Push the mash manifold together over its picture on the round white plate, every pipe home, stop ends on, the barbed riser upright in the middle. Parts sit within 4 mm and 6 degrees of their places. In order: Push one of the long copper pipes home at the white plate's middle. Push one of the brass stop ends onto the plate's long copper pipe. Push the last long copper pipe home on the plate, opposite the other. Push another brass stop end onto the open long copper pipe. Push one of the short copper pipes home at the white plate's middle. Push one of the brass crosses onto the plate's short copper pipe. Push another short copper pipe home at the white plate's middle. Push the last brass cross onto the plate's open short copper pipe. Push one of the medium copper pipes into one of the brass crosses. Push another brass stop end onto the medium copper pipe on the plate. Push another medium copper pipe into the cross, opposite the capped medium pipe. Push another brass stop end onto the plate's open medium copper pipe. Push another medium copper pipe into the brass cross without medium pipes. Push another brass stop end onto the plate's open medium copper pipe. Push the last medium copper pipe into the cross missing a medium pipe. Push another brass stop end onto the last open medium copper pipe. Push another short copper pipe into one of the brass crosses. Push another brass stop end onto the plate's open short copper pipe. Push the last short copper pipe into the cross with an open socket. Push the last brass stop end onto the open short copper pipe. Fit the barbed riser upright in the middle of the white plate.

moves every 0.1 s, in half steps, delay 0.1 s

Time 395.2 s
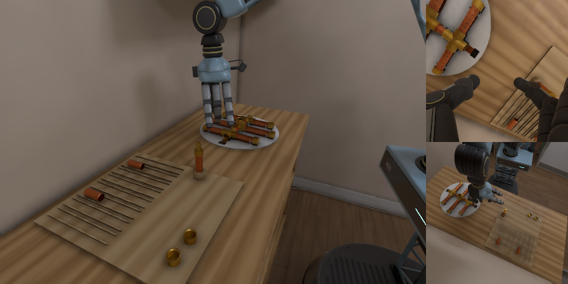C528 R498570434507600498518497402061t500457676i530623659m500541678r470623659e594451407

R383498451499446506500
R386498451499446506500
R386496451499446506500
R383498451499446506500
R384500452499446506500
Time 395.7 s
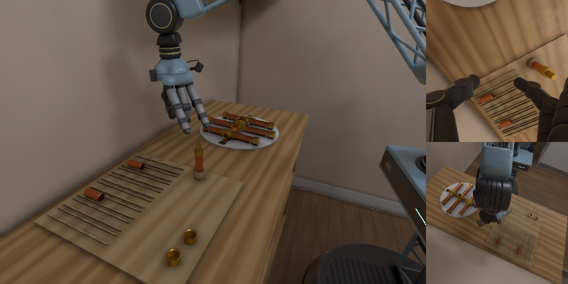C528 R468569421505600500562497422061t500457676i530623659m500541678r470623659e575465410

R387504452498446507500
R392520456497450505500
R402542461498456504500
R429564473500468503500
R461574483501480504500
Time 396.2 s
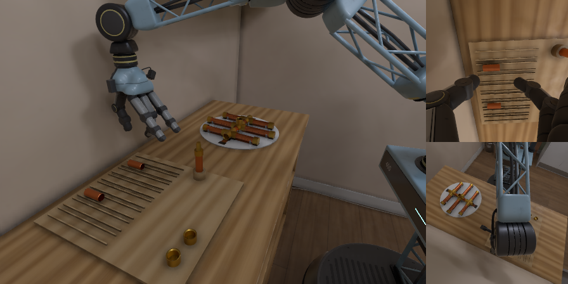C528 R443575411503600500588498452061t500457676i530623659m500541678r470623659e558482409

R483578495
R496574498500498503500
R500556500
R501536502
R501516502
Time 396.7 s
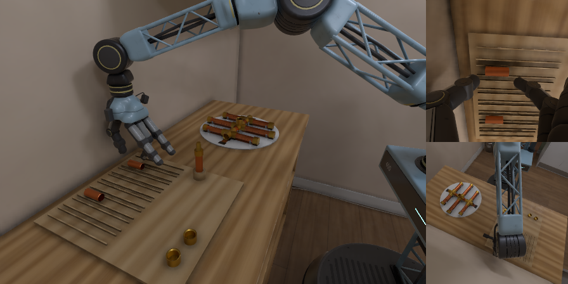C528 R440592409501600500591499458061t500457676i530623659m500541678r470623659e551492409

hold
hold
hold
R501508502
R503518503499500498500
R503528503
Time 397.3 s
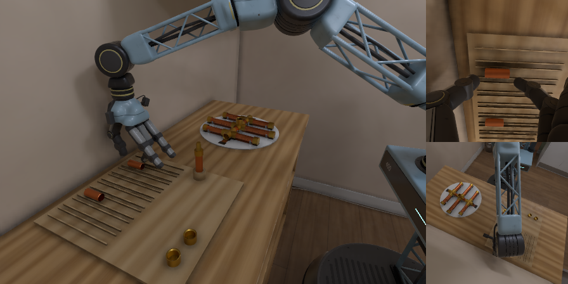C528 R440594409501600500591499458061t500457676i530623659m500541678r470623659e551492410

R500532503
R500528500
R500522500t500501500i500502498m500499500r500502498
Rt500505500m500495500
R500504500
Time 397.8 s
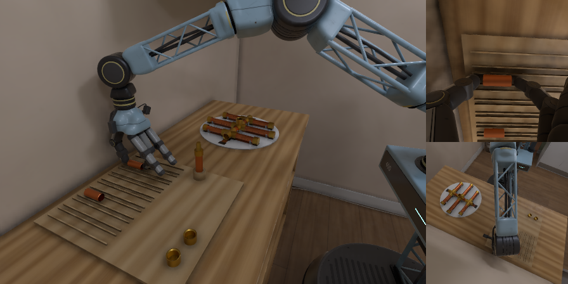C528 R440601410502600499591498458060t500457676i530623659m500541678r470622659e549495411

Rt500505500m500495500
Rt500505500m500495500
Rt500505500m500495500
Rt500500501m500499500
Rt500505499i500501499m500492498r500502498
Rt500510498i500498502m500483496r500498502
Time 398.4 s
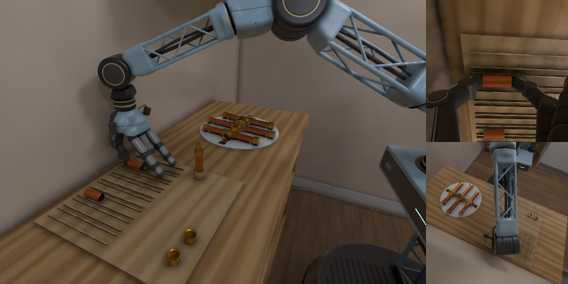C528 R440601410501600499591498458050t500462676i530622659m500536678r470622660e549495411

Rt500515496i500494505m500477494r500494505
R501498502i500492507m500479494r500492506
R501492502500502500500t500516496i500491506m500478494r500491507
R505482506500506500500i500493505r500493505
R519466523500522500500i500493505r500493505
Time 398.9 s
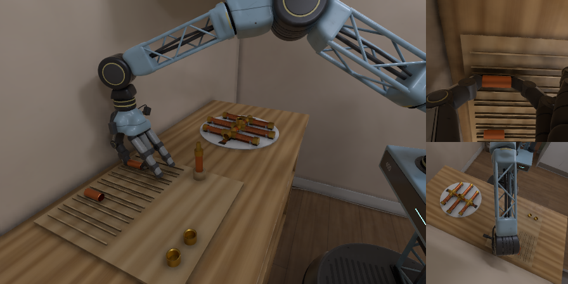C528 R440601410501600499590498457047t500463676i530613667m500533678r470614666e549495411

R536454545500544500500i500492505r500496502
R557462567500568500500i500495503r500497502
R568480581500586500500i500499500r500498501
R575494593499594498500i500498501r500495503
R577498595499596498500i500496502r500497502e546452509
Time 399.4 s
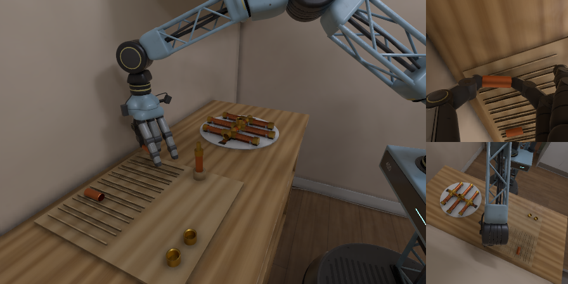C528 R451593423501600499562499422046t500463676i530604672m500533678r470607671e559483414

R578500594499598498500r500497502
R577504592499596498500
R575516593499592498500i500497501r500499500
R569530586502586499500
R552532561502564499500i500497501
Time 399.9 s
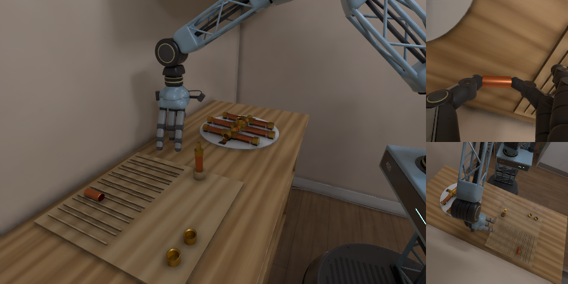C528 R473595449499600498473498404046t500463676i530599674m500533678r470603673e571472417

R534524539502542499500i500496502r500497501
R516514520500520497500
Rr500495502
R499500498500500500500r500495502
hold
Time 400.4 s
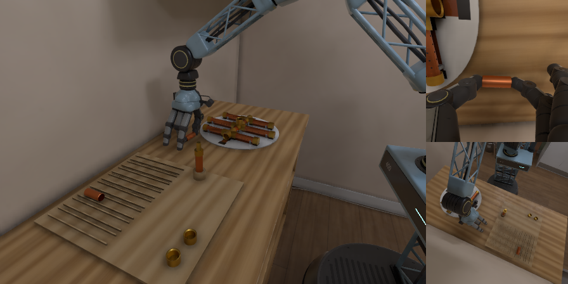C528 R479600457500600499448499415046t500463676i530595676m500533678r470599674e571472418

hold
R500504500
R500508500
R500514500
R500516500501498502500
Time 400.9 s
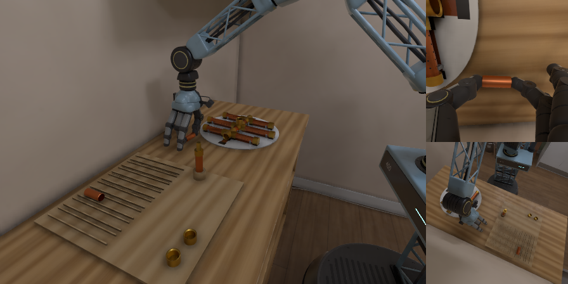C528 R479600457500600499448499415046t500463676i530595676m500533678r470596676e571473418

R500516500
R500510500t500512498m500483496
Rt500504499m500494499
Rt500499500m500501500
hold
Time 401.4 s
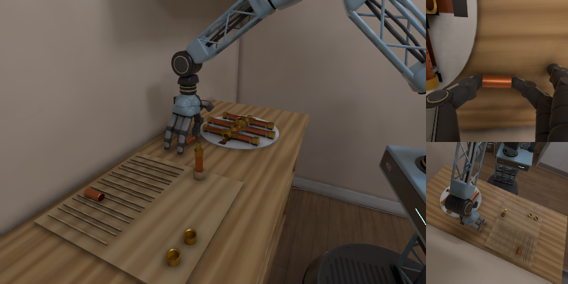C528 R479603457499600499449499414048t500463676i530595676m500534678r470596676e570473418

Rt500499500
Rt500499500m500500499
Rt500497500m500502500
Rt500492500i500510495m500507500r500510495
Rt500489500i500517491m500509500r500517491
R500498500t500492500i500522486m500507500r500517490
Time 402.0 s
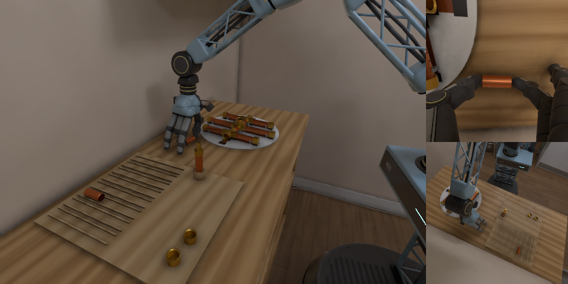C528 R479603457499600499449499414061t500456676i530603673m500541678r470604672e570473418

R500492500500502500500t500497500i500519487m500503500r500516489
R500484500500508500500i500511491r500513490
R500480500500518500500t500501500i500508493r500511492
R500486500500540500500
R502494499500560500500t500502500i500504497m500498500r500503497
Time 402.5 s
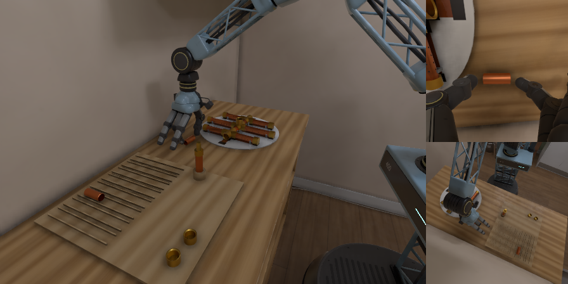C528 R479600457499600499441499419067t500453676i530622659m500544678r470623659e571472417

R502498499499570498500t500505500m500495500r500501499
R501498502499570498500t500508500m500492500
R501500504500572500500t500511500m500489500
R505500506500576500500t500512500m500488500
R506500511500584500500t500512500m500489500
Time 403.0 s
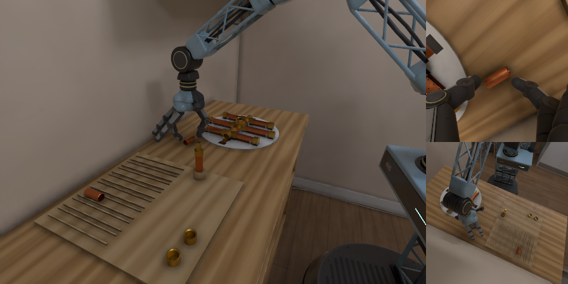C528 R479600457499600500405499470050t500461676i530625657m500535678r470625657e568472411

R507500512500590500500t500503499m500496499r500499501e482504465
R506502511499588498500t500507498i500497503m500490497r500495504
R505504509499580498500t500502500i500500499m500498500r500501500
R505510509500556500500i500500499m500498500r500501499
R503516503500532500500t500506499i500498502m500492498r500498502
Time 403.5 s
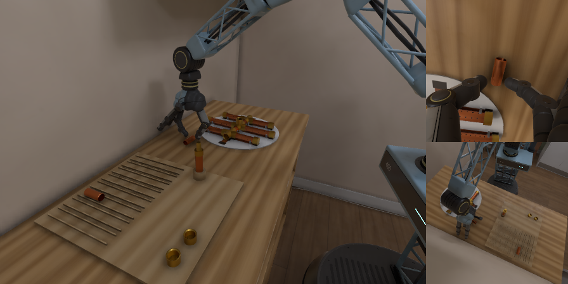C528 R480601460500600500410500544030t500470675i530623659m500524677r470622659e564473404

R501514502500514500500t500501501i500502499m500501501r500501499
R498510501t500503500i500500501m500497500r500500501
R500504500t500499501i500501499m500505502r500503498
hold
Rm500504501
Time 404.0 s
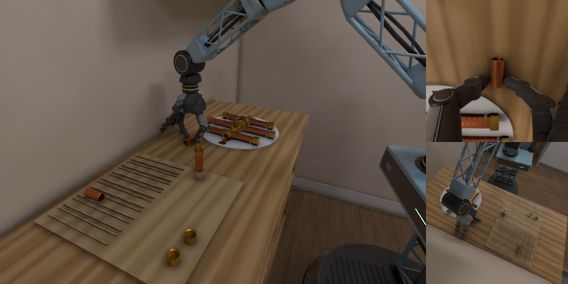C528 R481603460499600500415499552027t500473676i530624658m500523677r470624657e562474403

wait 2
R502502499
R500504497t500502500m500499500
Rt500505500m500495500
R499504498
Rt500505500m500495500
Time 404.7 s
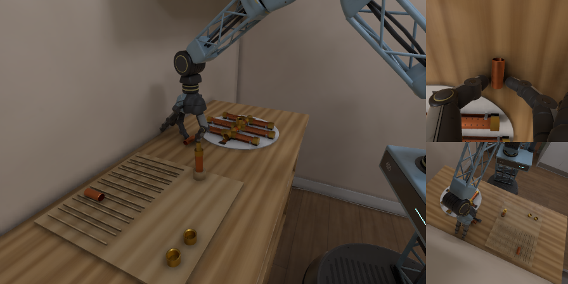C528 R481603460499600500415500552028t500473676i530625657m500525678r470625657e562474403

Rt500505500m500495500
Rt500505500m500495500
Rt500505500m500495500
Rt500502499m500497499r500499501
Rt500506497i500496503m500492496r500496503
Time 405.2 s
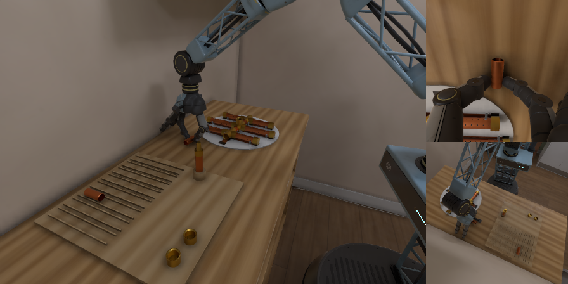C528 R481603460500600500415500552018t500477676i530625657m500519679r470625657e562475403

Rt500509496i500493506m500486494r500493506
Rt500510496i500493506r500493506
R500498500i500492506r500492506
R500490500t500509497i500492506r500492506
R503468503i500492506r500492506
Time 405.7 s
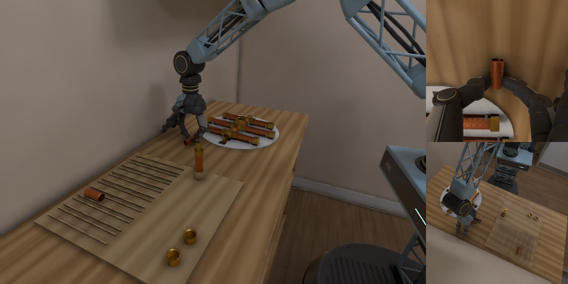C528 R481603460500600500415500552016t500478675i530616664m500518677r470615665e563474403

R510446510i500492505r500492505
R530436525501500502500i500492505m500487495r500492505
R551442544i500492505r500493504
R573462565501500502500i500492505r500493504
R586482575501500502500
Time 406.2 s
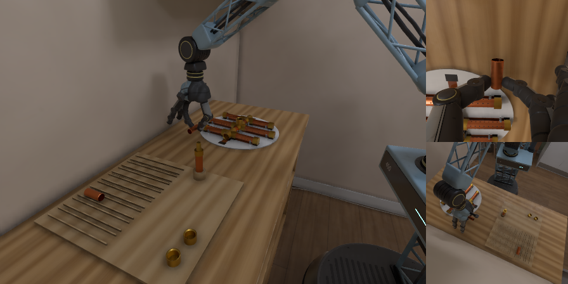C528 R486591465499600501414498552016t500478675i530605671m500518677r470605671e569468403

R593492580501500502500i500497501r500495503
R593492580
R593494580501500502500i500499500r500497501
R592494580i500497501r500499500
R592494580501500502500i500496502r500499500
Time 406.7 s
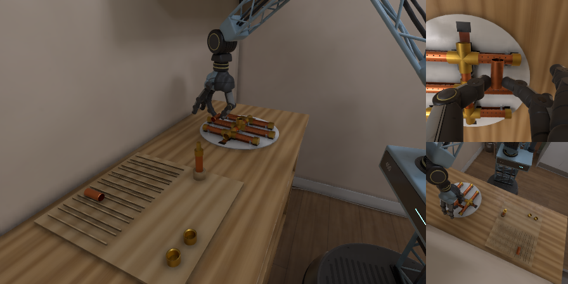C528 R509588485497600502414496552016t500478675i530599674m500518677r470598675e581461412

R591494581i500496502r500497501e534490529
R592492580503500500500
R592496580503500500500
R592502580501500502500
R588512578501500502500
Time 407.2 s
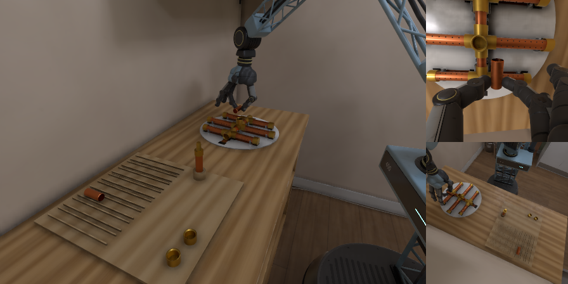C528 R536587507495600503414494551016t500478675i530595676m500518677r470595676e593458423

R576532565
R559548550503500500500e502518537
R535546531e492518525
R514530514e492512512
R505514503e495506504
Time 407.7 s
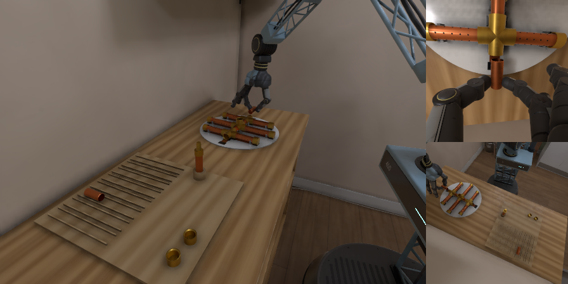C528 R550595520494600504414493551016t500478675i530595677m500518677r470595676e595461430

Re497502500
hold
hold
R497506497498502501500
R498512494497504503500
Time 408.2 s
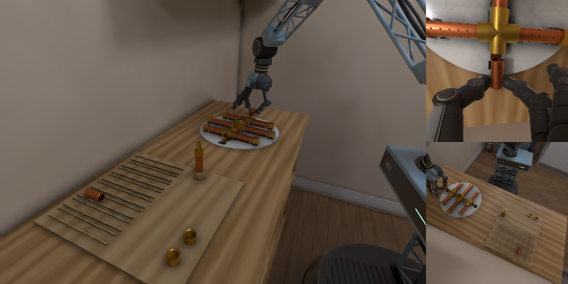C528 R551597521494600504414493551016t500478675i530595677m500518677r470595676e594462431

R499518496
R499518498
R497514497
R496508495
R494502489
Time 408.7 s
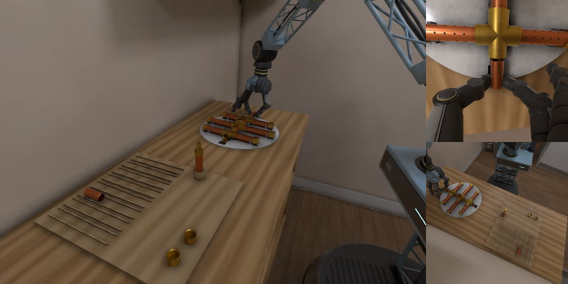C528 R551601520493600503415493553016t500478675i530595677m500518677r470595676e593464432

R492500486
R491498482
R491498482
R492500486
R494500492
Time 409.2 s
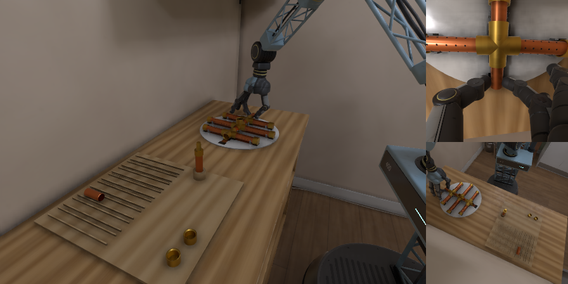C528 R549601516493600503415493553016t500478675i530595677m500518677r470595676e593463430

hold
hold
hold
R500500497
R502500496t500507498m500490497
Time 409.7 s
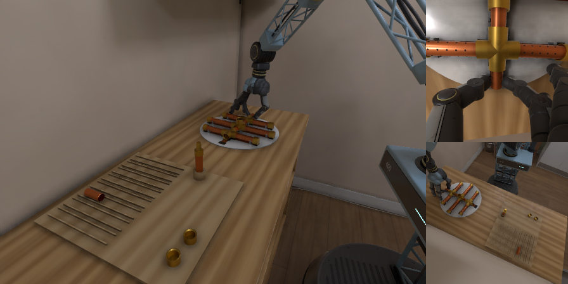C528 R548601516493600503415493553016t500478675i530595677m500518677r470595676e592462430

Rt500502499m500497499
Rt500499500m500501500
hold
Rt500499500
Rt500499500m500500499
